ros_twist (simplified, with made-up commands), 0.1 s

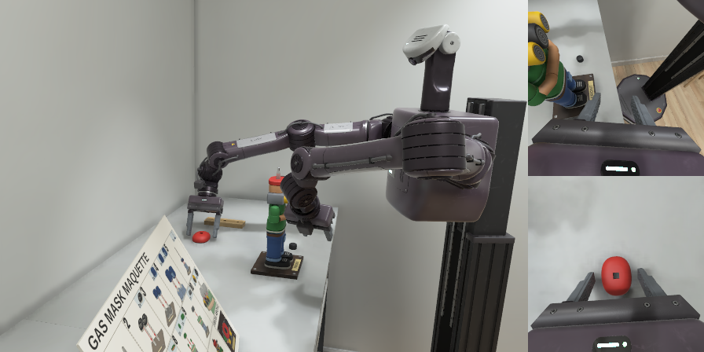R 686 -232 22, 9 46 -88, 98 -20 0, 78. L 358 77 142, -34 -61 -72, -87 49 0, 55. Base. Camera 548 1139 536, -4 -97 -22, -100 4 3

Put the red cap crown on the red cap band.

right_twist: {linear: {x: 0.000, y: 0.009, z: -0.011}, angular: {x: 0.00, y: 0.00, z: 0.00}}
right_gripper: {position: 0.038}
left_twist: {linear: {x: 0.000, y: 0.000, z: 0.000}, angular: {x: 0.00, y: 0.00, z: 0.00}}
left_gripper: {position: 0.055}
cmd_vel: {linear: {x: 0.000, y: 0.000}, angular: {z: 0.00}}
